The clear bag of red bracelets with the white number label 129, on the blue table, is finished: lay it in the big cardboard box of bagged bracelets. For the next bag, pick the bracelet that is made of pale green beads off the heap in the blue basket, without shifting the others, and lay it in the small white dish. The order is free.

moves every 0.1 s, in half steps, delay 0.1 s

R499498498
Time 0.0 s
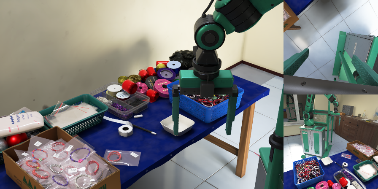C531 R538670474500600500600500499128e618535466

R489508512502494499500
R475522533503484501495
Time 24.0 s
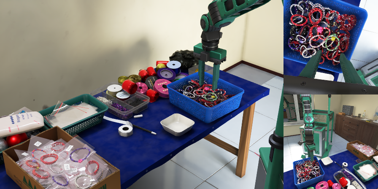C531 R566718627502600500577499437064e605586551

R519496515501466502508
R519496513499466503500
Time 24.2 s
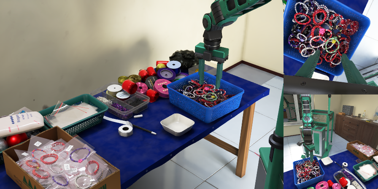C531 R567718629501600501585499448072e605586551

R514498510499474503500
R508498504500488500500
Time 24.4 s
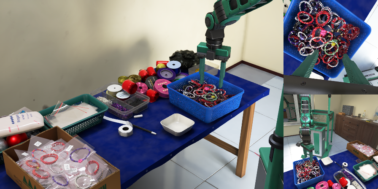C531 R569718631500600500591500459072e606587551

hold
R499496496500500500500
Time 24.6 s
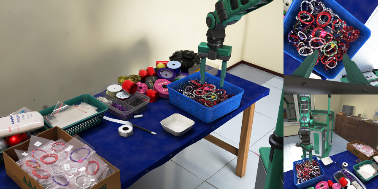C531 R570718631500600500592500461072e606587552

hold
R503502495500508500494
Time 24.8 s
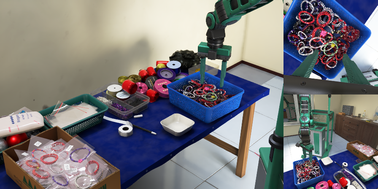C531 R570718631500600500592500461072e606587552

R507508487500520500500
R512512484500530500488
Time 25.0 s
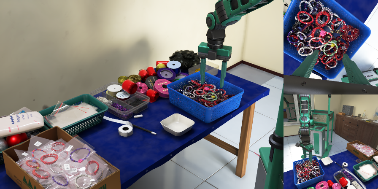C531 R570718631500600500590500457072e606587552

R512514486500534500500
R510516486500534500494
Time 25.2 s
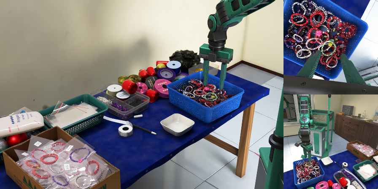C531 R572720629500600500585500447060e608586552

R507518489502532499500
R506518492500532500494
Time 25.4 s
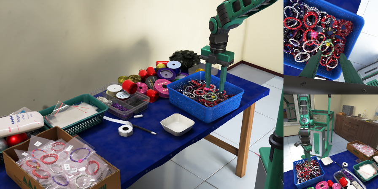C531 R573722628500600500577500436054e609586553

R504520492500532500500
R503520495500532500494
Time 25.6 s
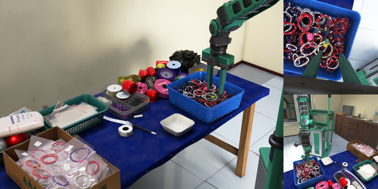C531 R573724628500600500569500427048e610587554

R501520496500532500500
R501516497500526500500
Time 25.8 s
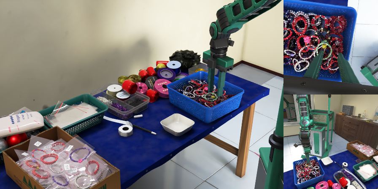C531 R573727627500600500559500419042e611588555

R499506498
hold
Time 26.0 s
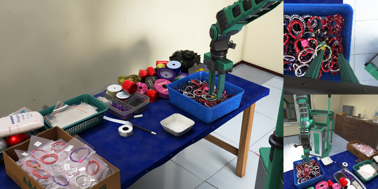C531 R574729627500600499552499415042e611590556

hold
hold
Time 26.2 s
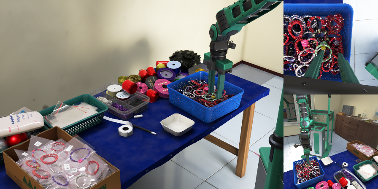C531 R573729627500600500552499415042e611590556

R497500497495510497496
R494504495490520495500
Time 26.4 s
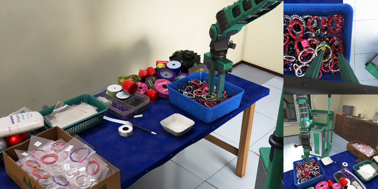C531 R573729627500600499551499414042e611590556

R492506494486522494500
R494504495486520494500
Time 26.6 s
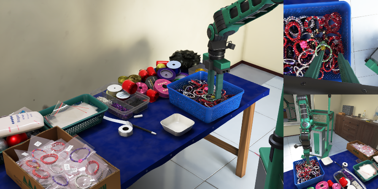C531 R573729627502600494544494410042e611593557

R497506497492514494500
R499506496497504499496
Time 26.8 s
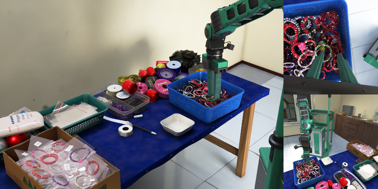C531 R572730627504599489537488408038e609597559

R501506496500500500500
R503506497502500499496
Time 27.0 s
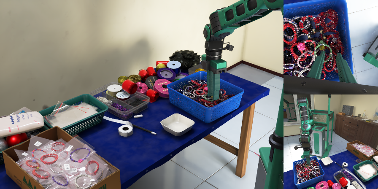C531 R572731626504599488536488408034e609599559

R499508496
R501510497500500500496
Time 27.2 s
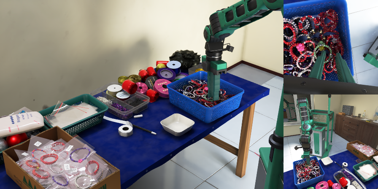C531 R572732626505599489536488408030e609599560

R501510497
R501506497500500500496
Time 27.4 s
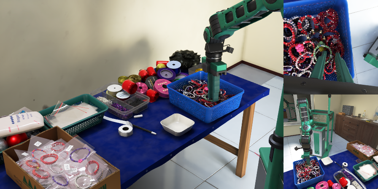C531 R572734626505599489536488408026e608600560

hold
R499498498500500500496
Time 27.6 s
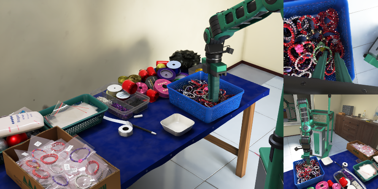C531 R572734626505599489536488408022e608600560

hold
R499498498500500500496
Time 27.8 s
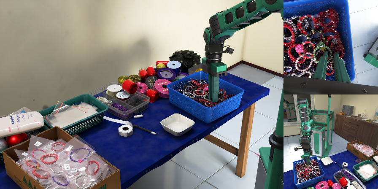C531 R572734626505599488536488408018e608601560

hold
R501498497500500500496
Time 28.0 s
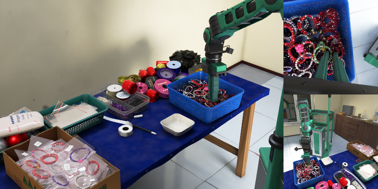C531 R572734626505599488536487408014e608601560

hold
R501498496500500500497
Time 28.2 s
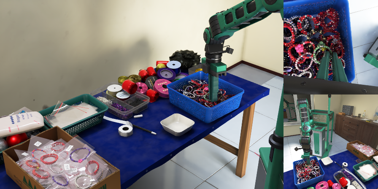C531 R572734626505599488536487408010e608601560

hold
R499498498
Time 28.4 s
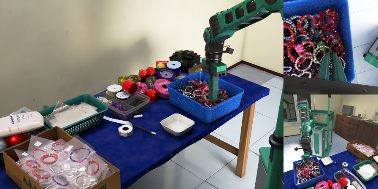C531 R572734626505599488536487408008e608601560

hold
hold
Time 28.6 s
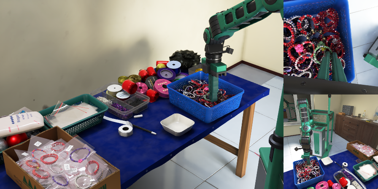C531 R572734626505599488536487408008e608601560

hold
R501484497
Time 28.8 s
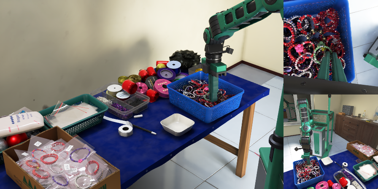C531 R572734626505599488536487408008e608601560

R501468497
R499450496
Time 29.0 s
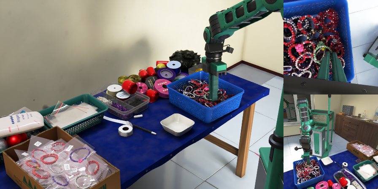C531 R572732626505599488536487408008e608600560

R496440493
R489438491
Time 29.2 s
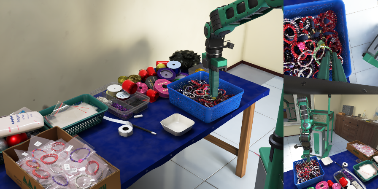C531 R572727626505599488536487408008e609597559

R486450488
R491470490
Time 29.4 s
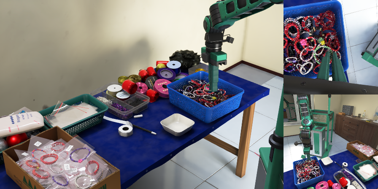C531 R570721625505599489536488408008e609593557

hold
hold
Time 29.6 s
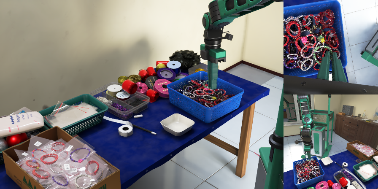C531 R570718624505599488536488408008e609591555

hold
hold
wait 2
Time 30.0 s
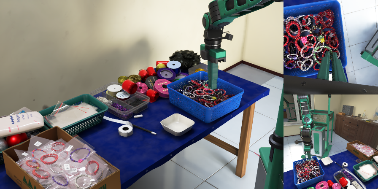C531 R570718624505599488536487408008e609591555

hold
R478498477
R455498455497500499500
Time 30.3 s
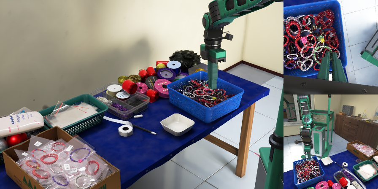C531 R570718624505599488536487408008e609591555

R436498442496500499500
R427500434495500497500
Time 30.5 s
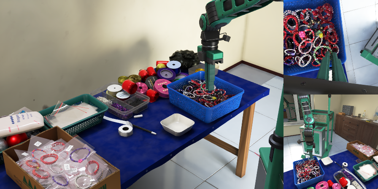C531 R565718620505599487536487408008e607590554

R427498433495500497500
R424500431495500497500
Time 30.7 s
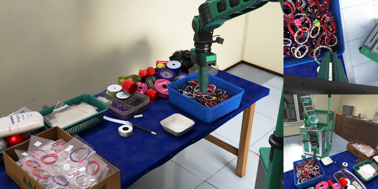C531 R557719613506599486536484408008e603590552

R427504433495500497500
R429514434493500498500
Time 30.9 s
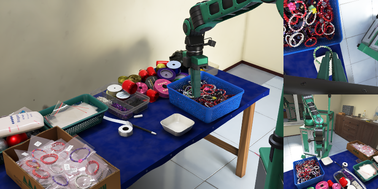C531 R549719606507598484536482408008e598591550

R443542444493500498500
R458566459494500500500
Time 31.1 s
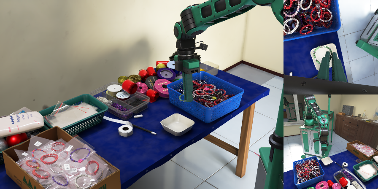C531 R541720599508598481536480409008e593593548

R475570472496500499500
R487558485497500499500
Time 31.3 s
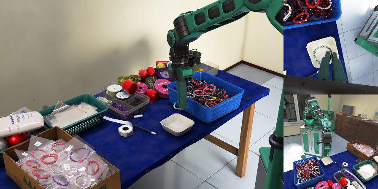C531 R536728594508597479536477409007e590598549

R494532494
hold
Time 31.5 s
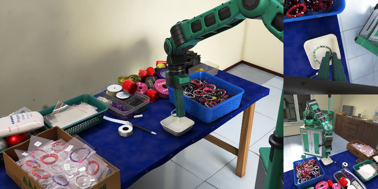C531 R534734592509597478536476410007e587604550

R501496497
R501498497
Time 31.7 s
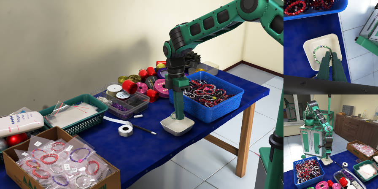C531 R534736593509597478536476410007e587605550

R499502498
R498524494
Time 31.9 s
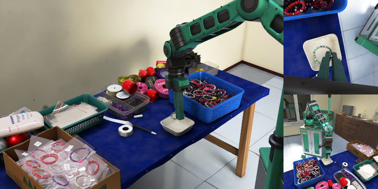C531 R534736592509597478536476410007e587604550

R496548493
R496556493
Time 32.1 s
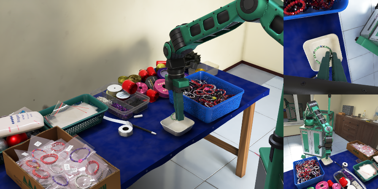C531 R534738592509597478536476410007e586606551

R501548496
R501530497
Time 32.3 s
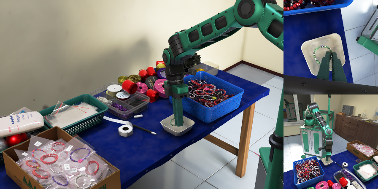C531 R533744592509597477536476410007e585611552

R499512498500502500506
R499500498
